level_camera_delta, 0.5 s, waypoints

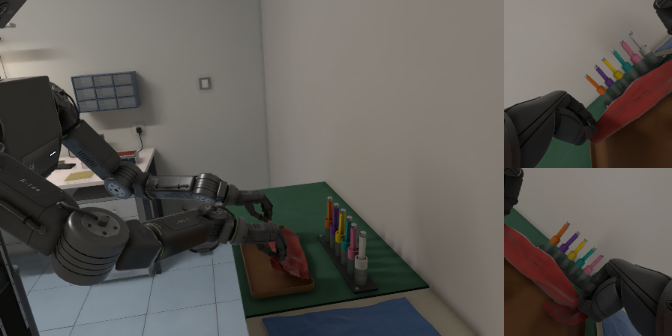R 37 482 753, 45 89 7, 88 -45 13, 0, tips 13 26 102, 17 34 102, 3 35 104, -10 39 103, -23 40 92. L 10 481 940, 45 89 7, -88 45 -13, 0, tips 14 -35 103, 17 -47 106, 4 -45 106, -11 -39 102, -23 -42 92. Base. Camera 564, -2 32 95, 100 7 0

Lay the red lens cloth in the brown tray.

R459544494497500515501t501505499i499497499m500498499r500501500l500500500 L457543494497500515500t501489495i500509497m501504497r500500500l500500500 B500500500
